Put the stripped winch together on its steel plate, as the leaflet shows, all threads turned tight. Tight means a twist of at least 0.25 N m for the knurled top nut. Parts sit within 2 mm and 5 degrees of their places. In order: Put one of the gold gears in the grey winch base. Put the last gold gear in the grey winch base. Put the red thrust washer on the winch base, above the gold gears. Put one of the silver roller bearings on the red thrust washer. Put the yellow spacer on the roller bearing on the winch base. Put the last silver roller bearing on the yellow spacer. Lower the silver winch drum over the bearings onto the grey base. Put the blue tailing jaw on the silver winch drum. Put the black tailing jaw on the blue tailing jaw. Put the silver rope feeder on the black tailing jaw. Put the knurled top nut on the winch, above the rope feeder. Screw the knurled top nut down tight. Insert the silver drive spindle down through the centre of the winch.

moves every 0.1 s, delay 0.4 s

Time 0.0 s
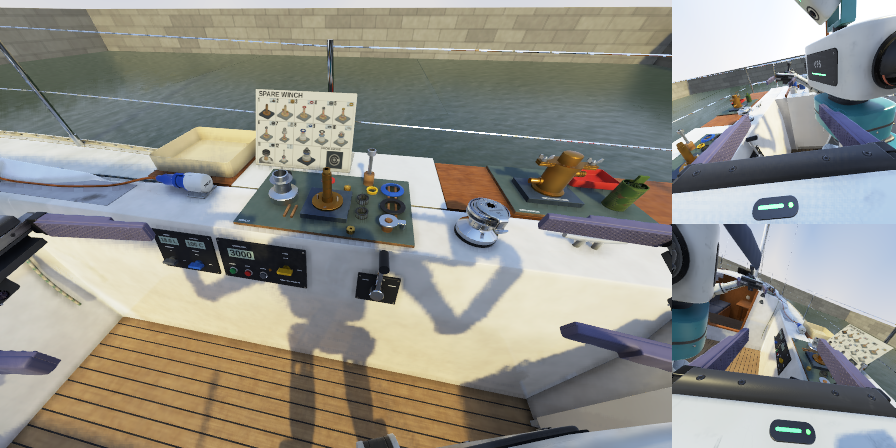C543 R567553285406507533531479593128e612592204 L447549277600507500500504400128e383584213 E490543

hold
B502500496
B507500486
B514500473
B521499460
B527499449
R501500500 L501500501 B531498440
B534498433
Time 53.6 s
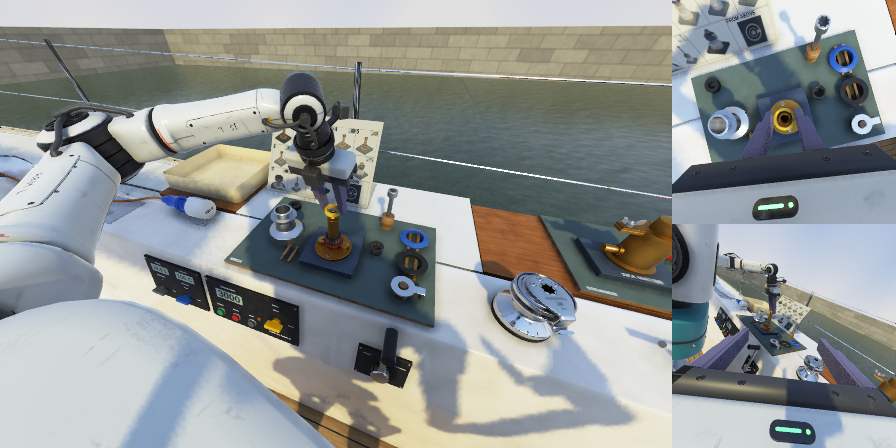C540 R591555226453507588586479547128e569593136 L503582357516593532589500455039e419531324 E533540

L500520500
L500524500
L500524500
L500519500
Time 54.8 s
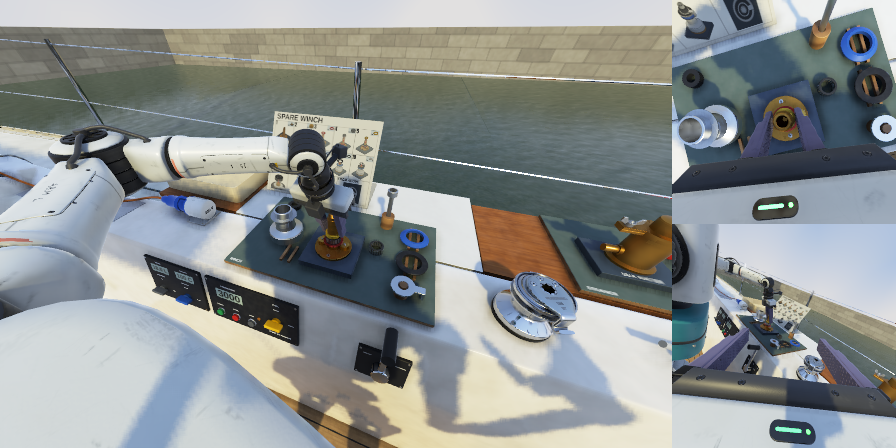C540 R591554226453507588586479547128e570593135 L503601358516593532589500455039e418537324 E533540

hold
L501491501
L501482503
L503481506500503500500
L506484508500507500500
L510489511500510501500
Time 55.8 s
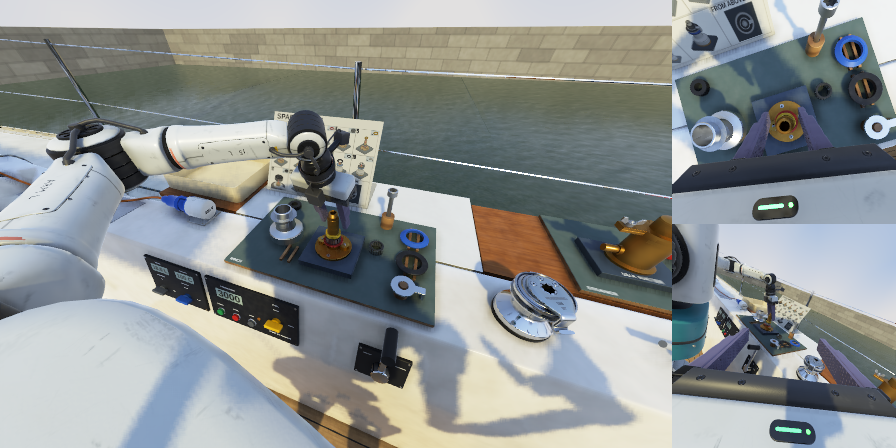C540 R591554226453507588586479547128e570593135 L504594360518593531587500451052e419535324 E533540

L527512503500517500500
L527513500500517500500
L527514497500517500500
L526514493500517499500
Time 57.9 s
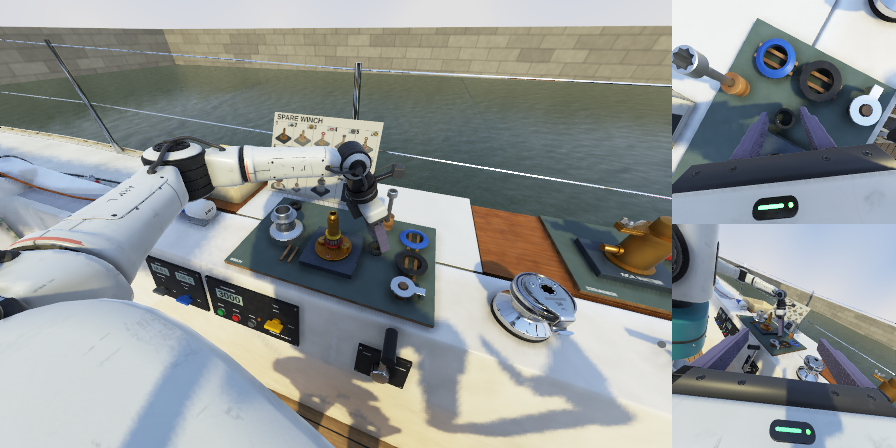C540 R591555226453507588586479547128e569593136 L535611358533594510530500405058e440544330 E533540

hold
hold
L500500500500500500477
hold
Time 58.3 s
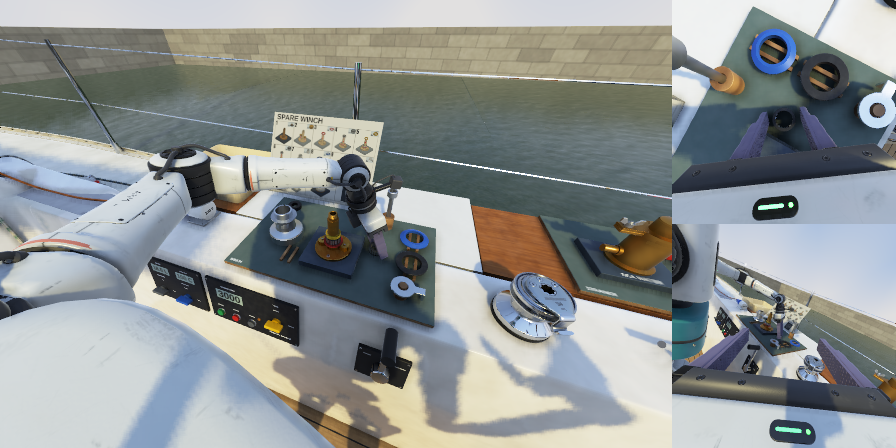C540 R591555226453507588586479547128e569593136 L535618358533594510530500405058e441546330 E533540

hold
hold
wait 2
L500500500500500500494
hold
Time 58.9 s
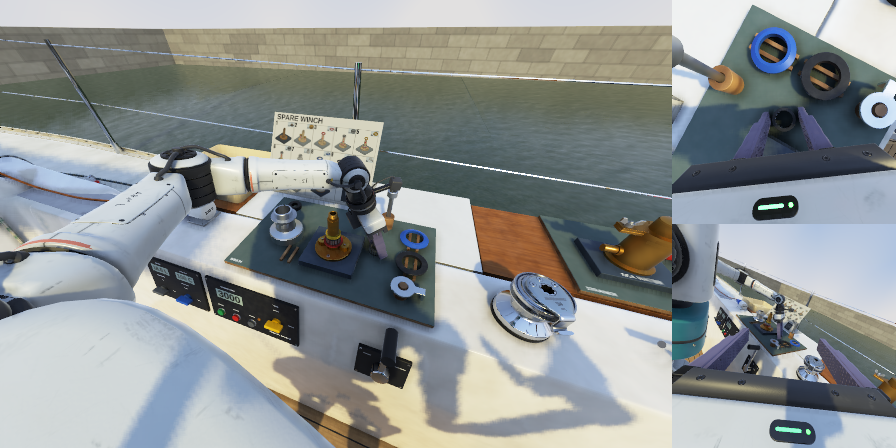C540 R591555226453507588586479547128e569593136 L535619358533594510530500405041e441547330 E533540

hold
L500489500
L500477500
L499466501500495500500
L496460501500489500500e496479501
L493457501500484500500
L489458500500482500500
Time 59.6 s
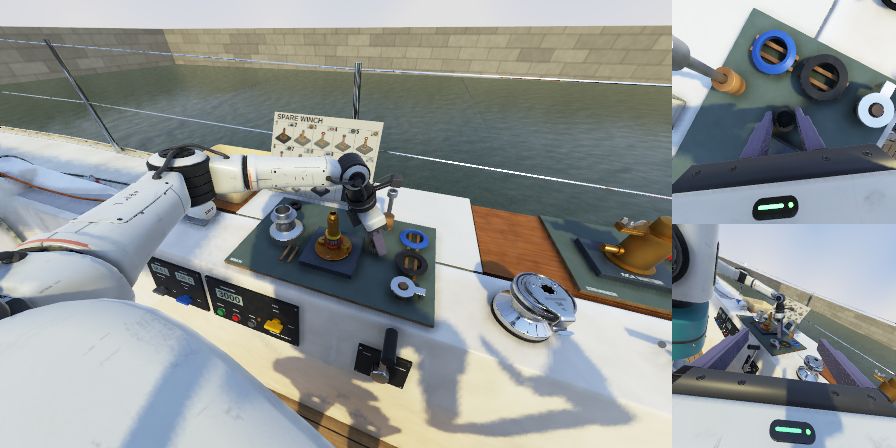C540 R591555226453507588586479547128e569593135 L535615358533594510530500405041e441546330 E533540

L485461500500482500500
L480463500500481500500
L474467500500481500500
L468472499500481501500
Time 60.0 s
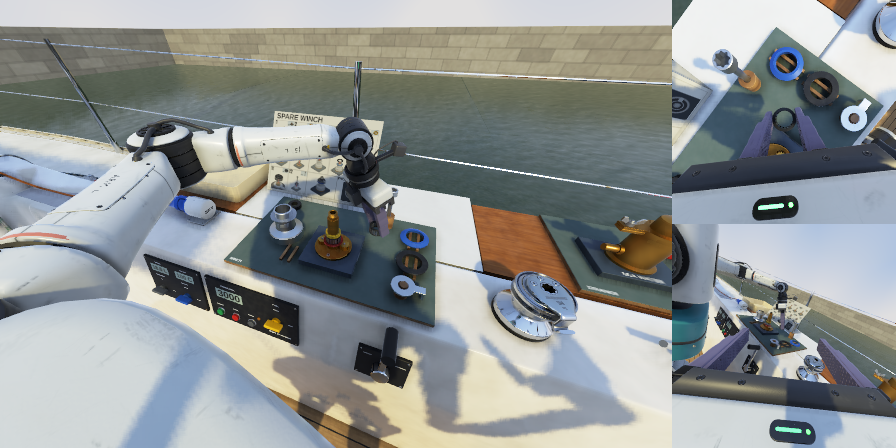C540 R591554226453507588586479547128e570593135 L532597358531594517548500412041e439537330 E533540

L464478499499481501500
L462484499499482500500
L465494498500485500500
L472502498500488501500
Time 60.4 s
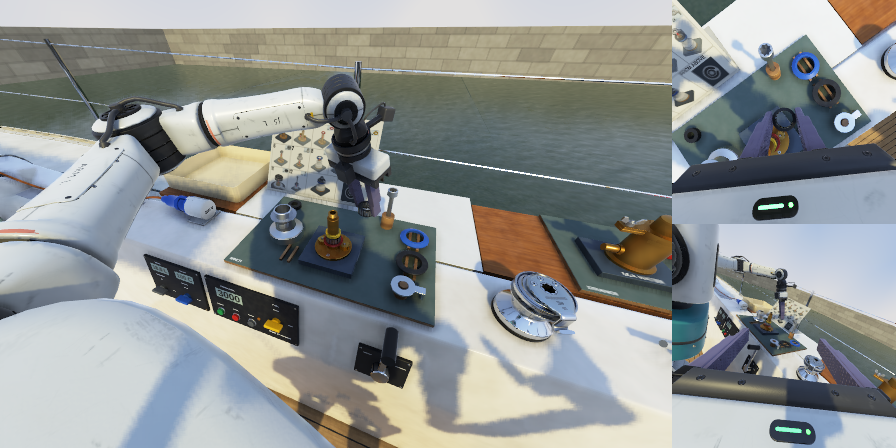C540 R591554226453507588586479547128e570593135 L522582358525593525571500429041e433530328 E533540

L482509499500492501500
L491512500500495500500
L497508500
hold
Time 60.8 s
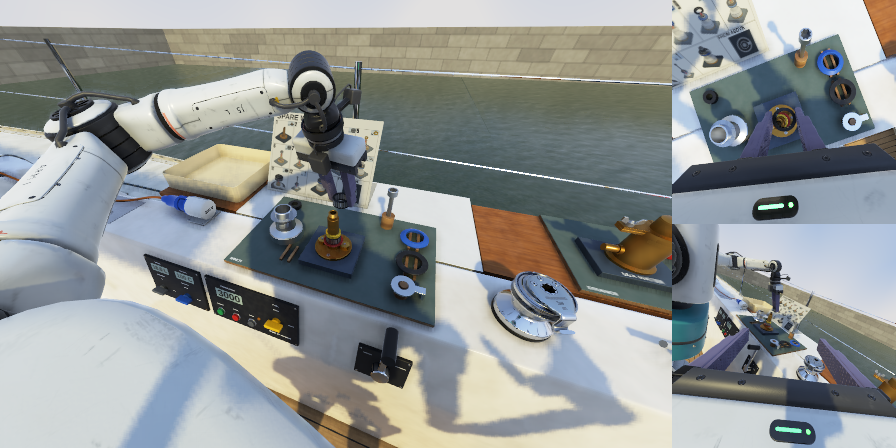C540 R591554226453507588586479547128e570593135 L508576358519593530585500448041e423528325 E533540

L500500500
hold
hold
L500505500
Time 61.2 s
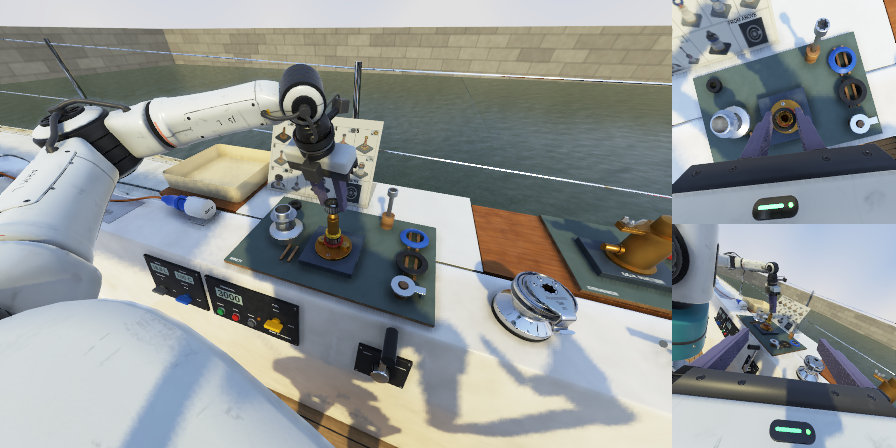C540 R591554226453507588586479547128e570593135 L503580357516594532589500455041e419530324 E533540

L500511500499500501500
L500513500
L500513500e497500499
L500514500
L500515500
L500521500
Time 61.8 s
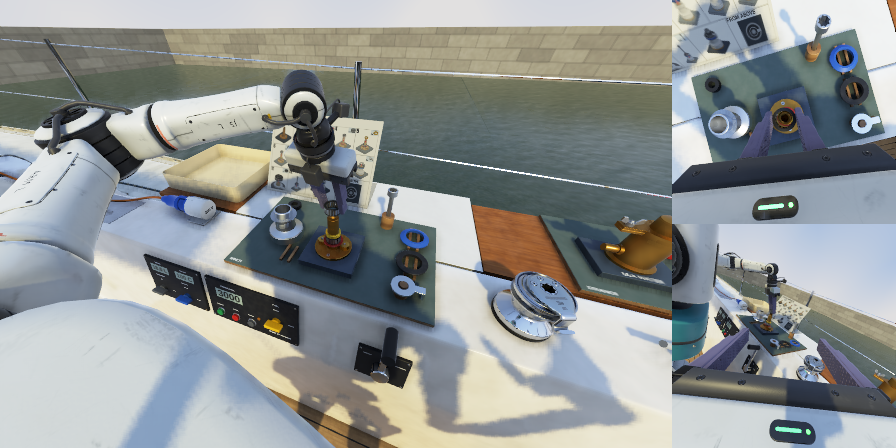C540 R591554226453507588586479547128e570593135 L503582357515594531589500455041e419531324 E533540

L500525500
L500522500
L500515500
L500507500
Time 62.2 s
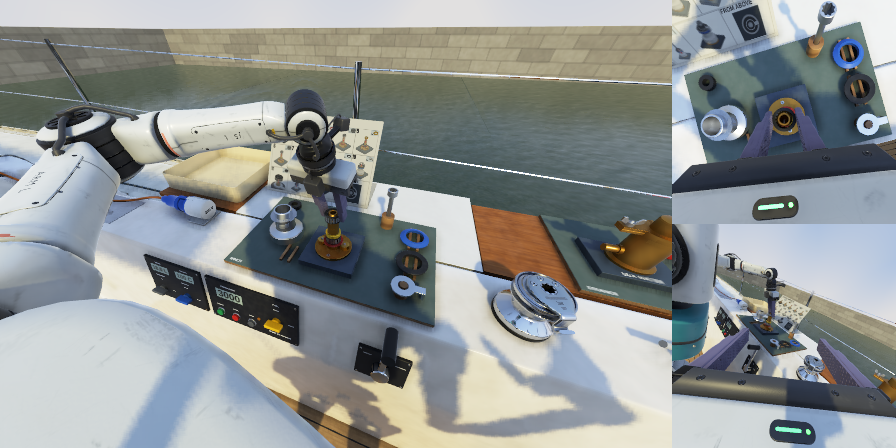C540 R591554226453507588586479547128e570593135 L503589357515594531589500455041e419532324 E533540

L500502500
hold
hold
L500501500500500500512
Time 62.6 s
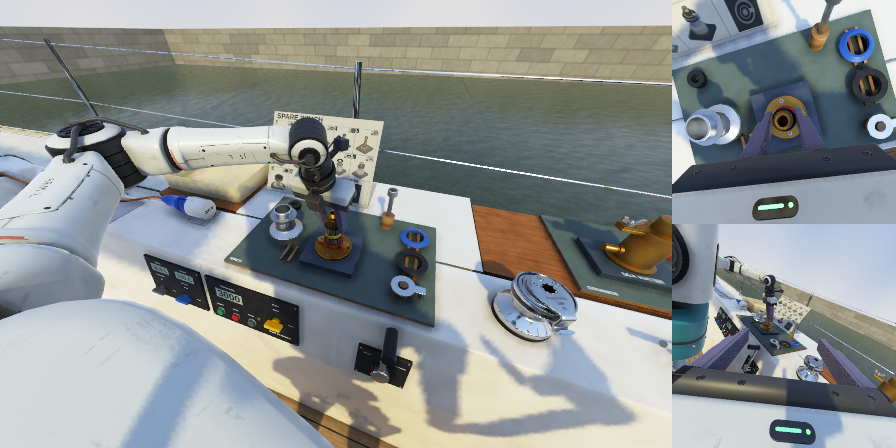C540 R591554226453507588586479547128e570593135 L503597357515594531589500455041e419535324 E533540

hold
hold
hold
hold
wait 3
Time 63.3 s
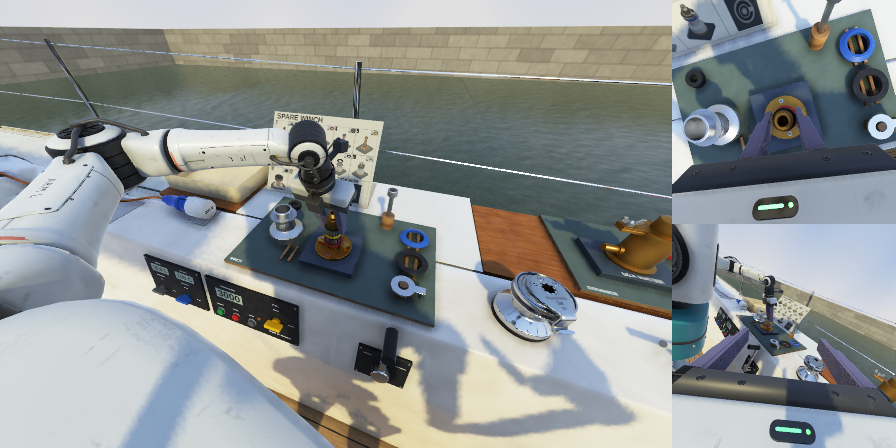C540 R591554226453507588586479547128e570593136 L503598358515594531589500455042e418535324 E533540

L500490500
L500479500
L500466500500498500500
L498457501500497500500
L496451502500495500500
L494451504500493500500e505481500
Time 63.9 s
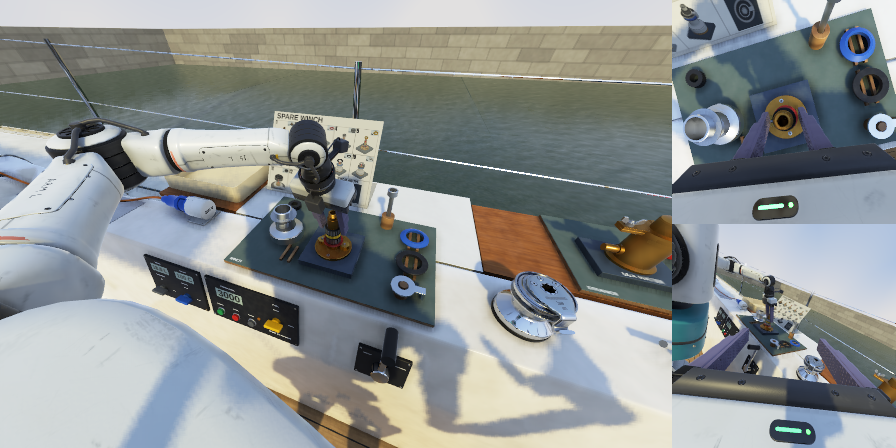C540 R591554226453507588586479547128e570593135 L503597357515594531589500455053e418535324 E533540

L489458506500493500500e502481498
L483468509500494501514e495488496
L474485514500494501500
L467500517500494500500
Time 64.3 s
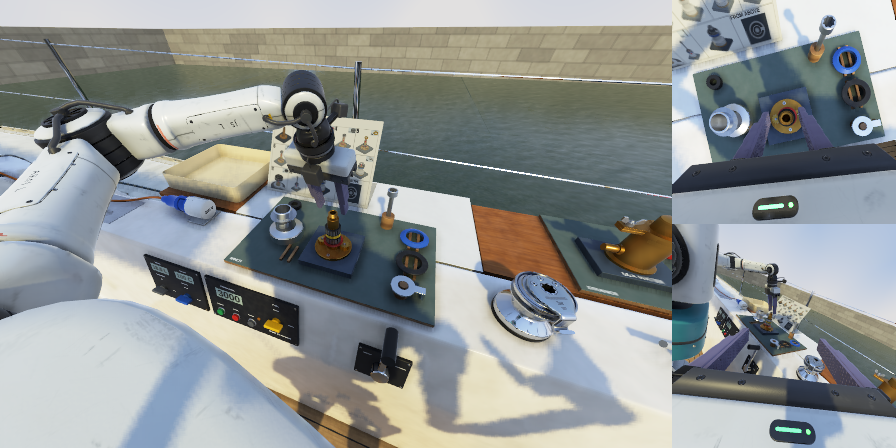C540 R591554226453507588586479547128e570593135 L502579358514594532591500460053e420529324 E533540

L463514519500494500500
L461523521500493500500
L462529521500492500500
L464532519500493500500
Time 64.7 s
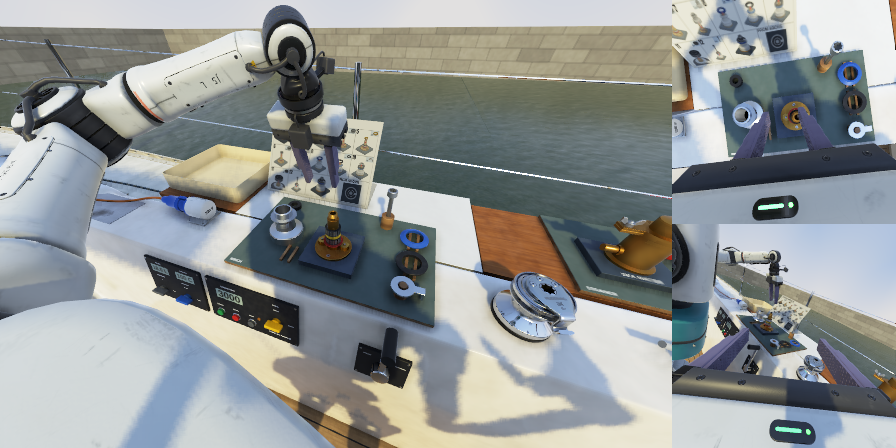C540 R591555226453507588586479547128e569593136 L494565362510594533595500469053e418525322 E533540

L468533516500493501500
L473532513500494501500
L484526508500496500500
L493518503
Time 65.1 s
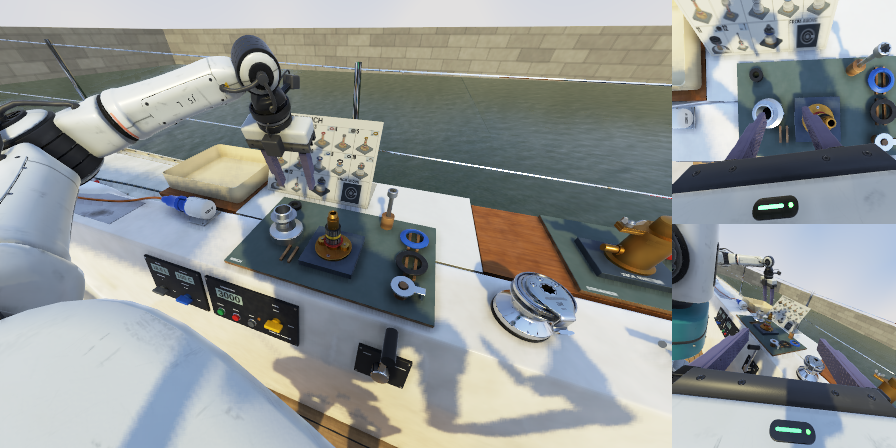C540 R591555226453507588586479547128e569593136 L479573370508594533597500478067e407530317 E533540

L498509501
hold
hold
hold
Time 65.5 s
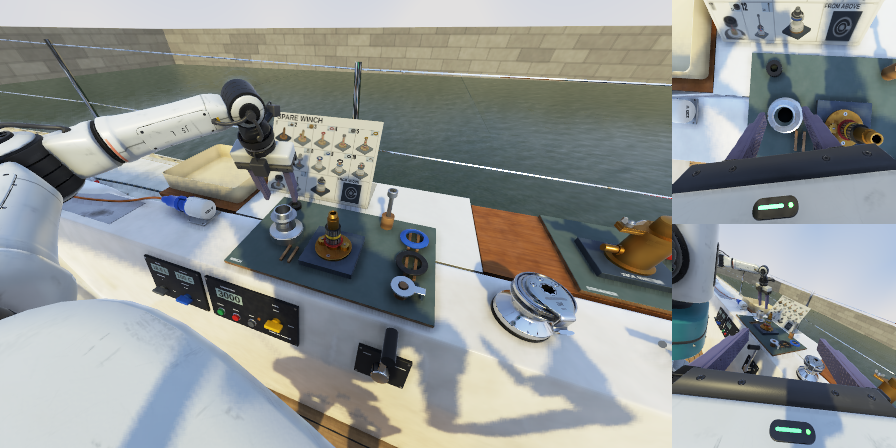C540 R591555226453507588586479547128e569593135 L466587376504594533599500487067e401535313 E533540

hold
L501506500
L501512500
L501517500
L500519500
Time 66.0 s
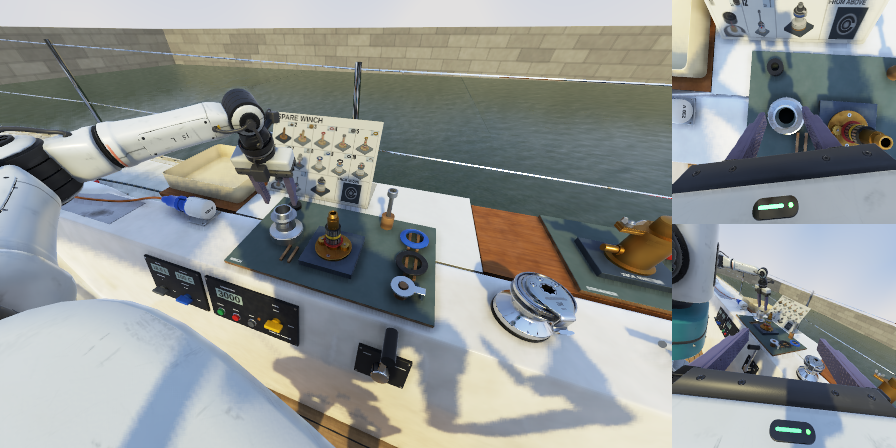C540 R591555226453507588586479547128e569593135 L465590377504594533599500488067e401535313 E533540

L500515501
L499510500
L500504500
L500501500
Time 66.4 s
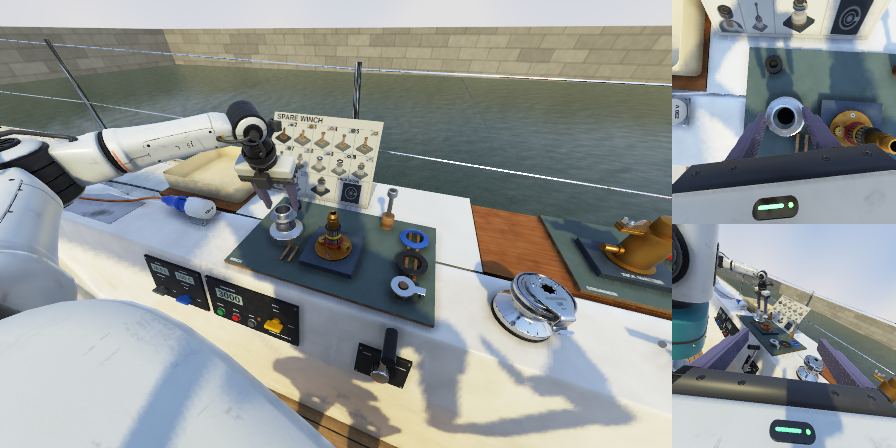C540 R591555226453507588586479547128e569593136 L466596377504594533599500488067e401536313 E533540

hold
L500500500500499500460
L500500500500499500460
L500500500500500500460
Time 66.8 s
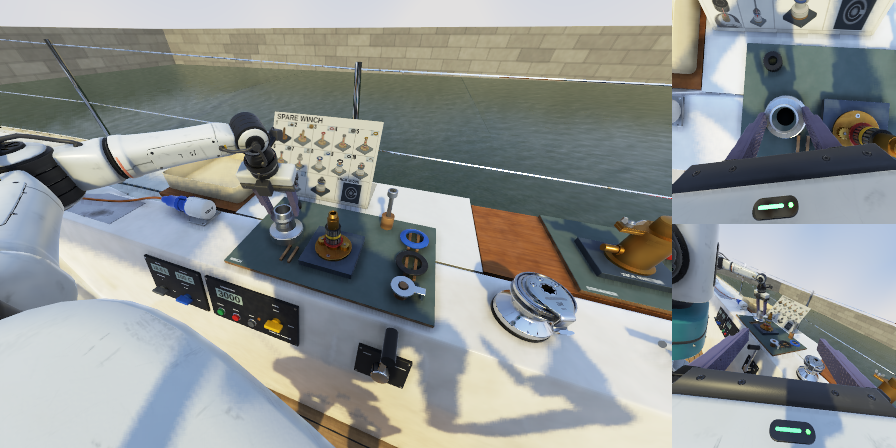C540 R591555226453507588586479547128e569593136 L466600377504594533599500488067e400537312 E533540

hold
L500500500500500500460
L500500500500500500490
L500500500500500500490
L500500500500500500490
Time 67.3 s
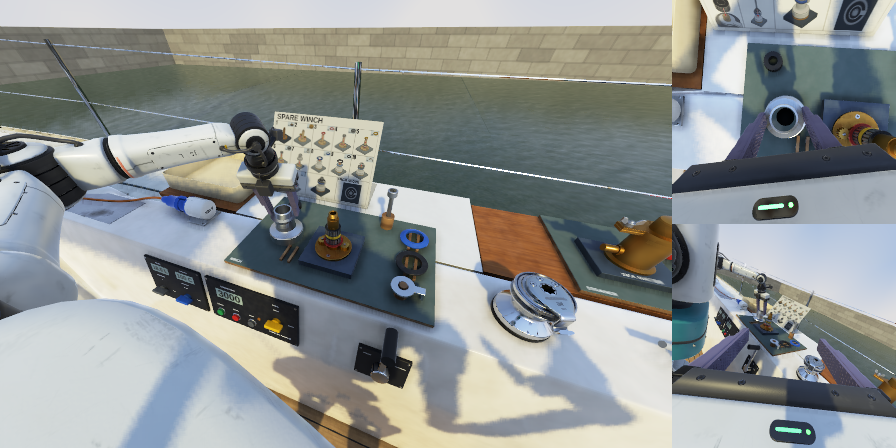C540 R591555226453507588586479547128e569593135 L466600377504594534599500488061e401537313 E533540

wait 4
L500491500
L501480500
L503465500501502500500
L505455497501504500500e504488502
L509451496501506500500e505485503
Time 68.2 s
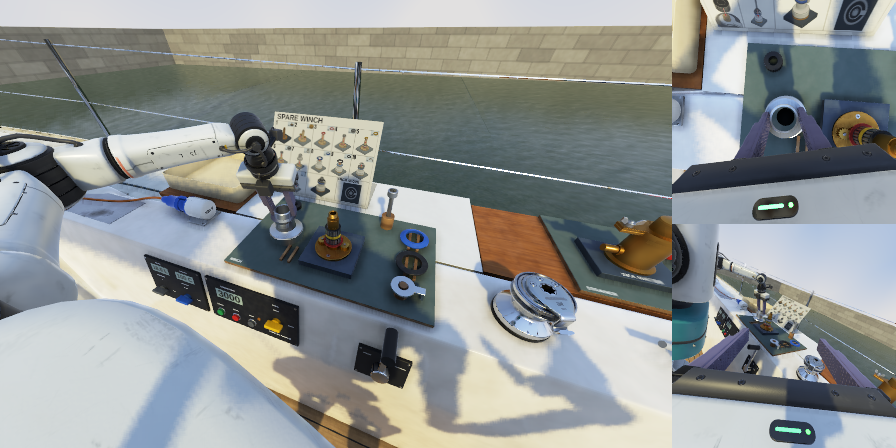C540 R591555226453507588586479547128e569593135 L466600377504594533599500488051e401537312 E533540

L514452493500507500500
L520456489500508500500
L527459487501509500500
L533466483501508500500
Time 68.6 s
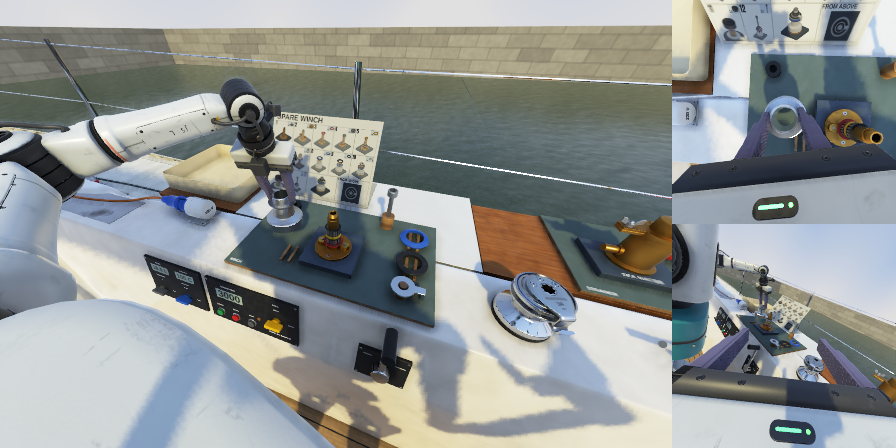C540 R591555226453507588586479547128e569593135 L467584376505594533599500484051e401534313 E533540

L537473480500508500500
L541479479500508499500
L542485478500508499500
L538493479500508500500
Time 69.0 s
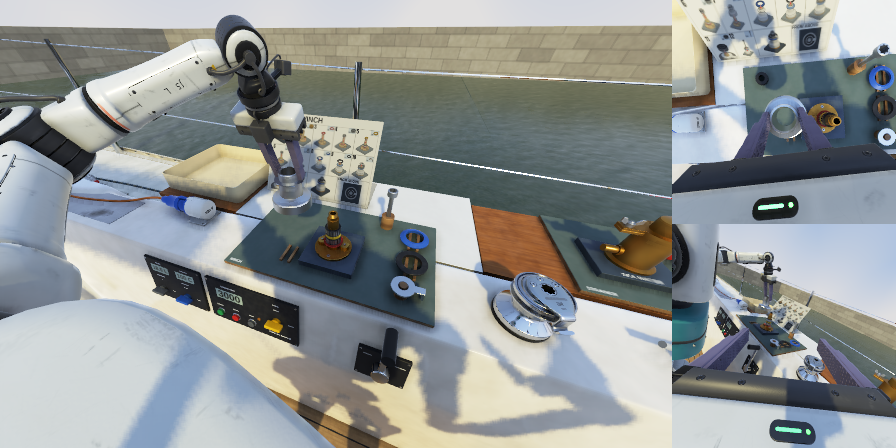C540 R591555226453507588586479547128e569593135 L477565371509594533596501472051e407529317 E533540

L532501482500507500500e517493506
L521508489
L510510495500501499500
L503507498500501500500
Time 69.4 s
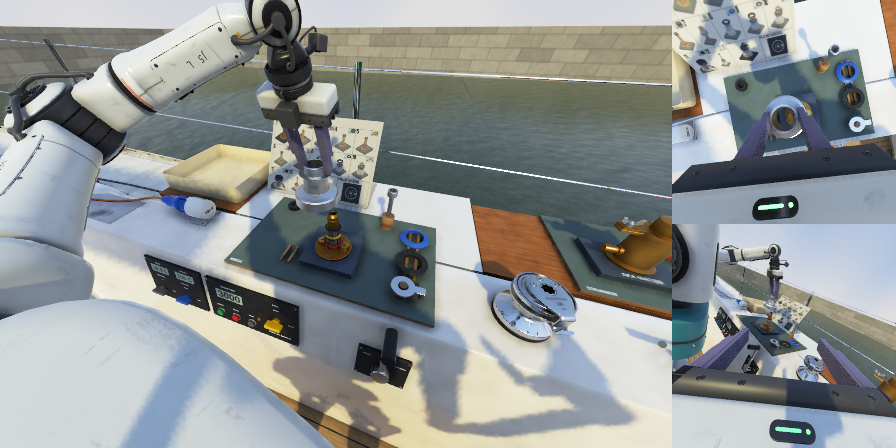C540 R591555226453507588586479547128e569593135 L495558362513594531592500460051e418523322 E533540

hold
L500498500500500500500
L500498500
hold
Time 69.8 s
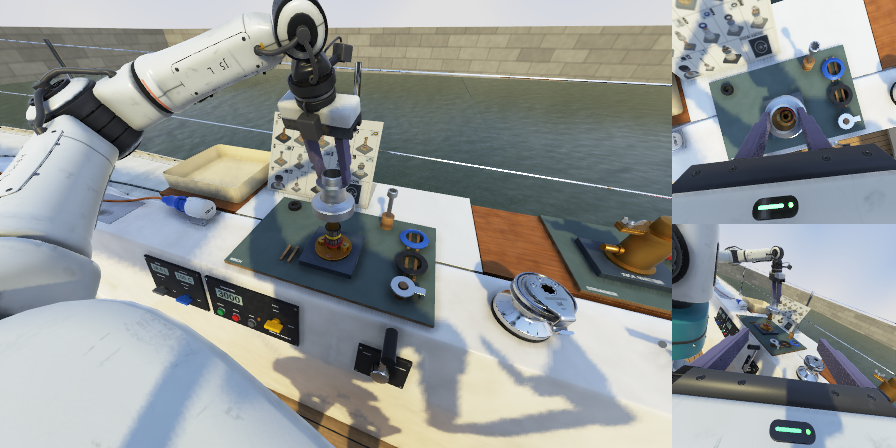C540 R591555226453507588586479547128e569593135 L503561357515594530590500456051e423522324 E533540

hold
L499503499
L499508499
L499511499
L500511499
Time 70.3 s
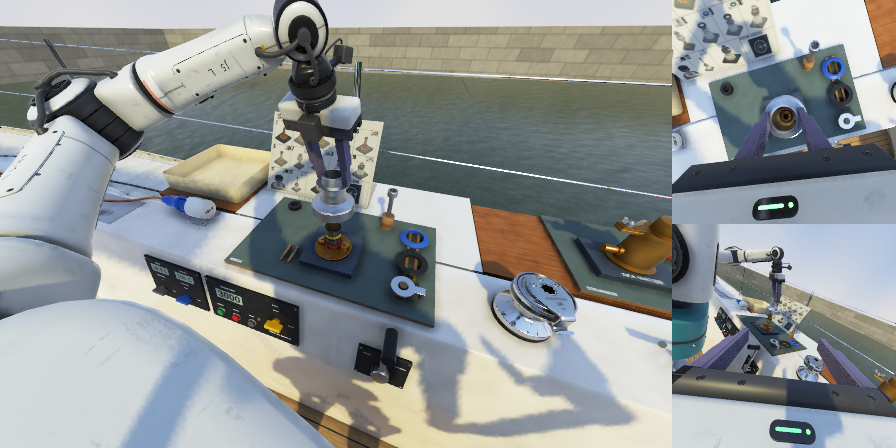C540 R591555226453507588586479547128e569593135 L503561357515594530590500455051e423522324 E533540

L500510500
L500511500
L500516499
L500521499
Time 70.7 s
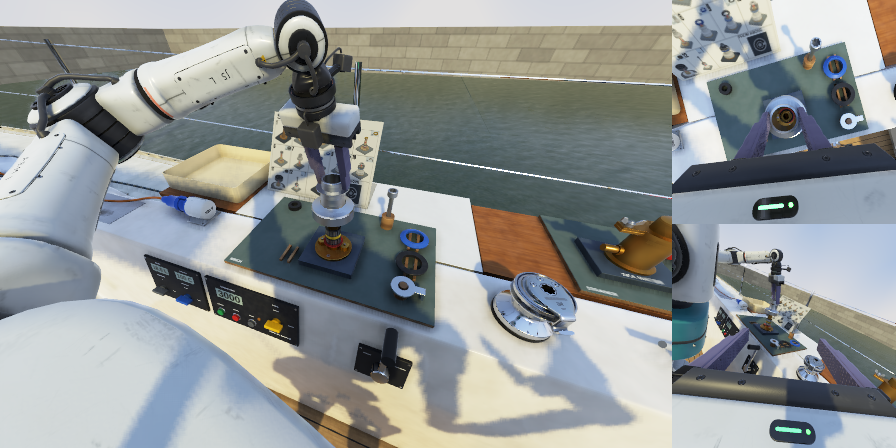C540 R591555226453507588586479547128e569593135 L503565357515594530590500455051e422524324 E533540

L500524500
L499525500
L499526499
L500525499
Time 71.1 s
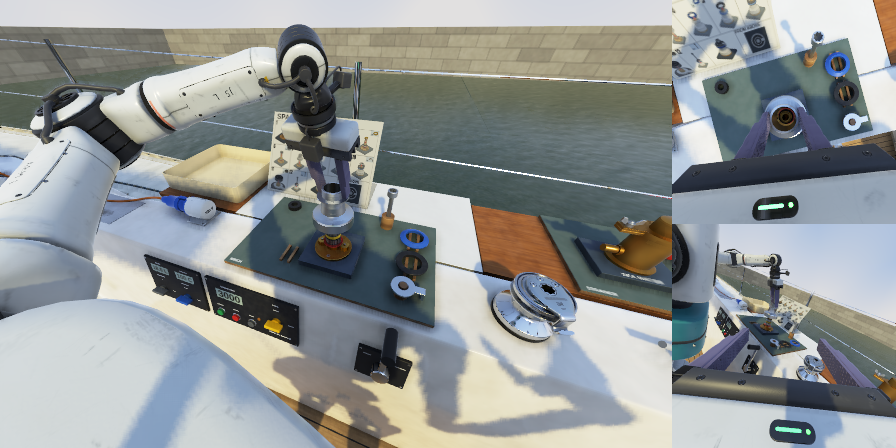C540 R591555226453507588586479547128e569593135 L503570357515594530590500456051e421526324 E533540

L500520500
L500515500
L500513499
L499517499e497501499
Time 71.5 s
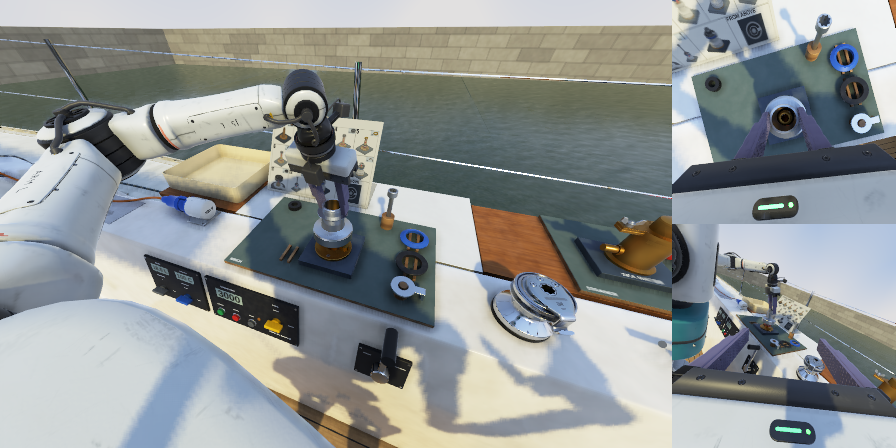C540 R591555226453507588586479547128e569593135 L503583357515594530590500456051e419531324 E533540

L499520499
L499522498497500501500
L499523498496501502500
L498522498
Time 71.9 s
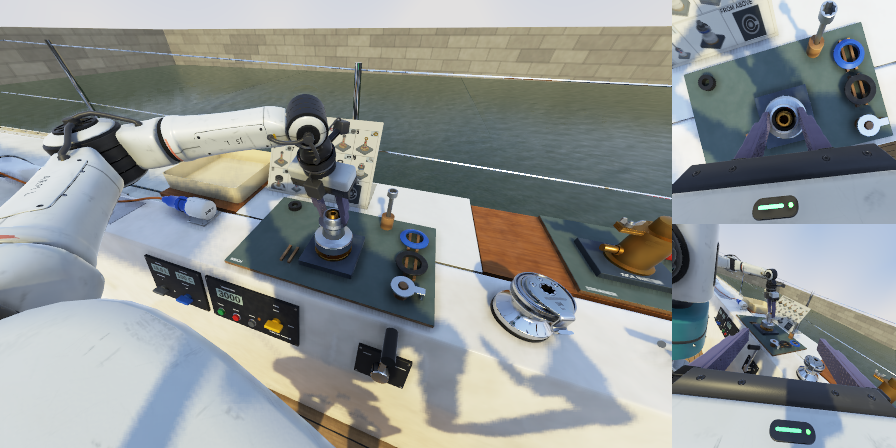C540 R591555226453507588586479547128e569593136 L503589358515594532590500456051e419534324 E533540

L498521498
hold
hold
L499515498
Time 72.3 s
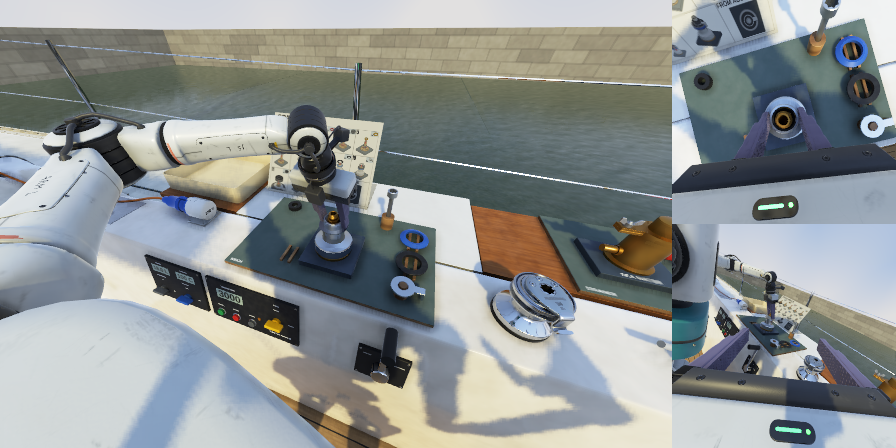C540 R591555226453507588586479547128e569593136 L503593358515594531590500456051e419534324 E533540

L499510499497500501500
L499505499498500501500
L499502499499500500514
L499501499
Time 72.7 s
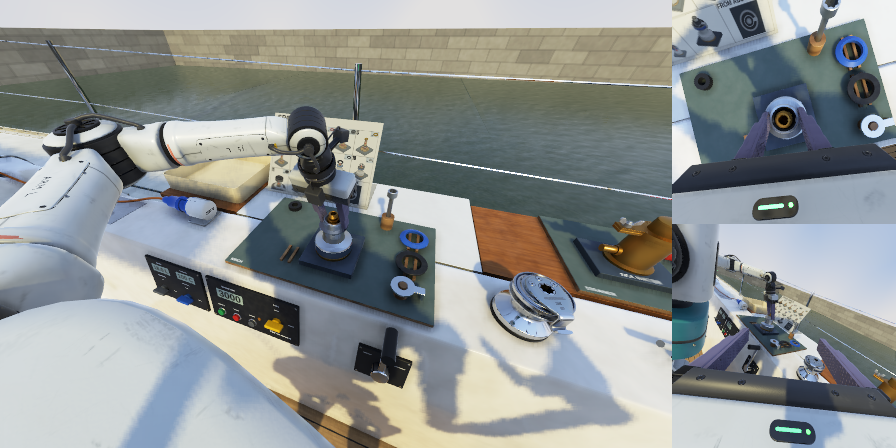C540 R591555226453507588586479547128e569593136 L503593358516594532590500456051e419534325 E533540

hold
hold
hold
hold
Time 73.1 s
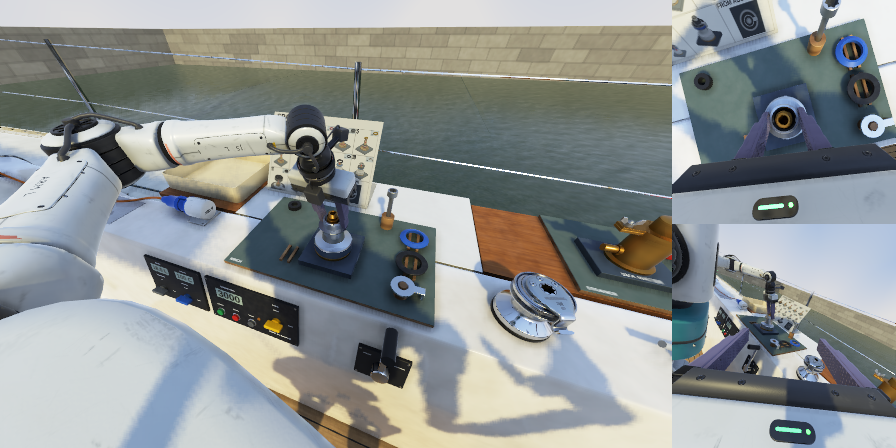C540 R591555226453507588586479547128e569593135 L503592358516594532590500456051e418534324 E533540

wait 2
L500491500
L501479499
L503465498500501500500
L506458496
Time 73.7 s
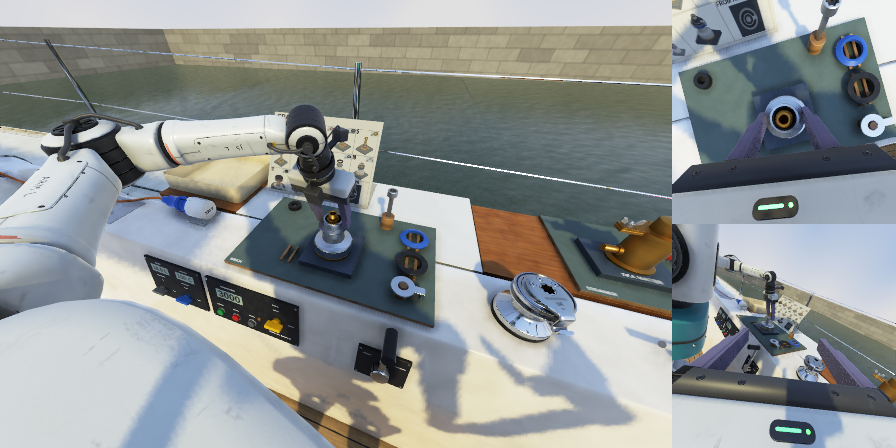C540 R591555226453507588586479547128e569593136 L503593357515594531590500456065e418534324 E533540

L514461494500501500500
L523472493
L533489495500501500500e530488508
L542504497500502500533
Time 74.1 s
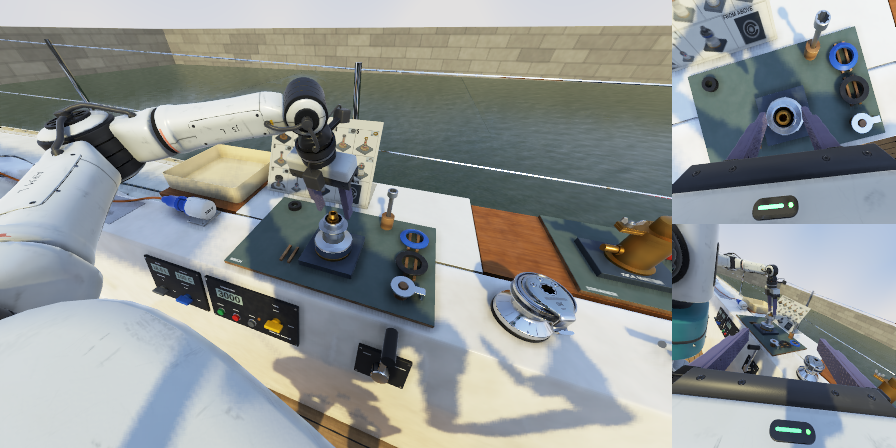C540 R591555226453507588586479547128e569593135 L503584357516594531589500455065e419531324 E533540

L546515501501502500500
L546524504501502500500
L545528506501502499500
L544529508501502499500
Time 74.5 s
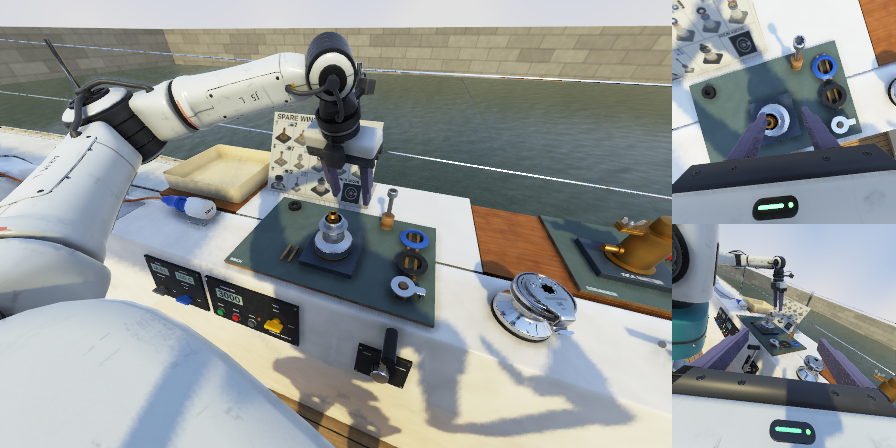C540 R591555226453507588586479547128e569593136 L513572354516594530589500454065e429525327 E533540

L542531511501503499500
L541532513
L540533515501502499500
L538533517501502499500
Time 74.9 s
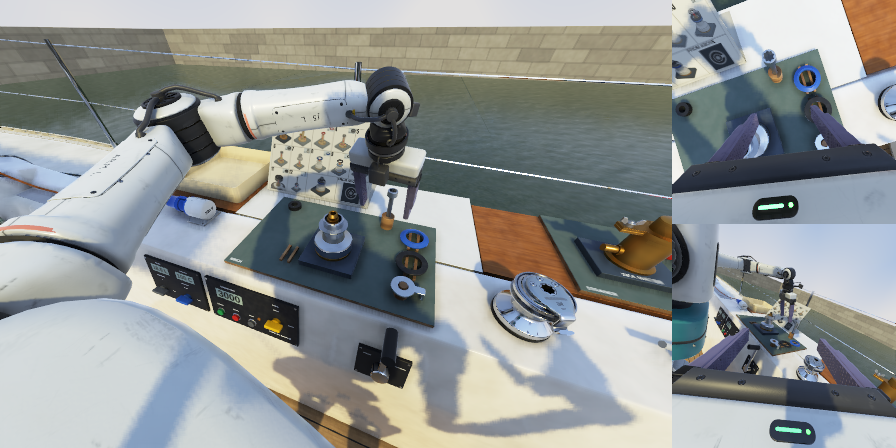C540 R591555226453507588586479547128e569593135 L536582356517594530587500451098e448527330 E533540

L533532520501502499500
L527531520501502499500
L516526516
L507518510501501499500
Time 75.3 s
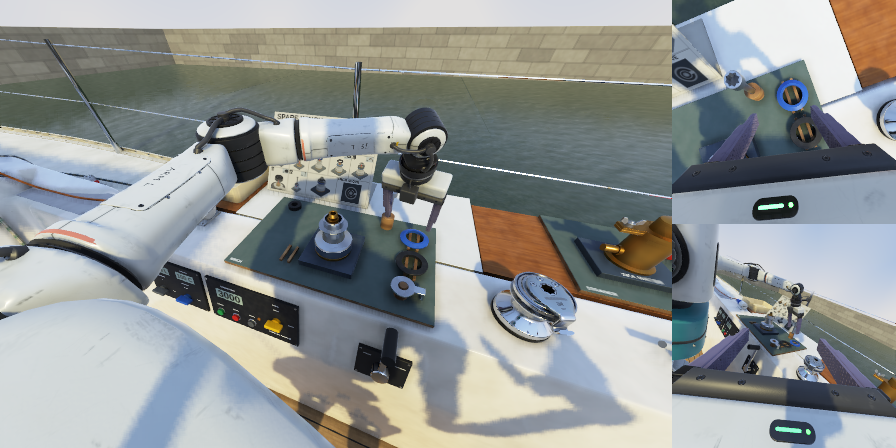C540 R591555226453507588586479547128e569593135 L554596362518594530585500448098e465533329 E533540

L501509505
L500503502
hold
hold
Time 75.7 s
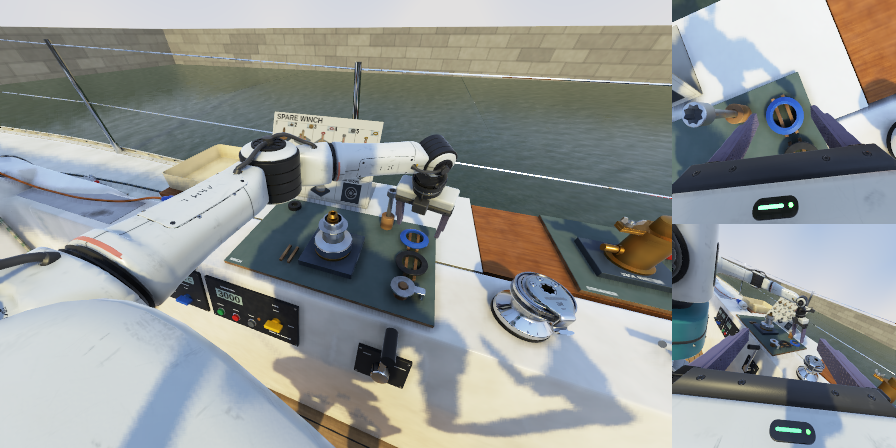C540 R591555226453507588586479547128e569593135 L564608369519594530584500446098e479540325 E533540

hold
L500506500
L501511500
L501515500
L501516500
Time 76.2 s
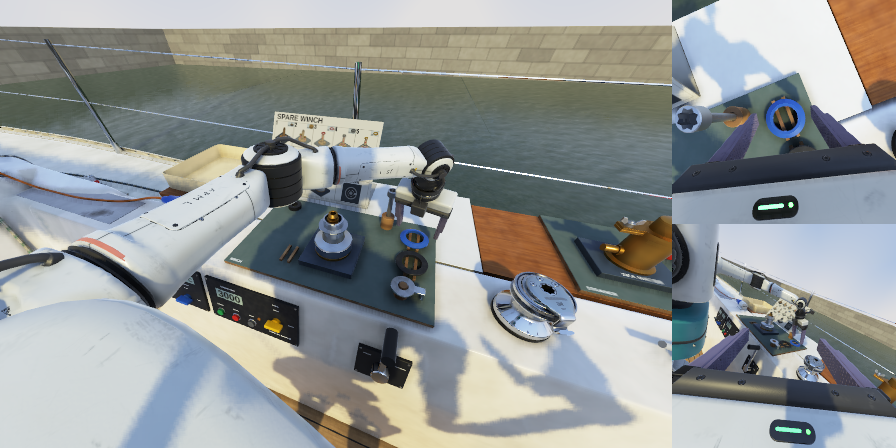C540 R591555226453507588586479547128e569593135 L564610369520593530584500446098e480542325 E533540

L500513500
L500509500
hold
L500501500
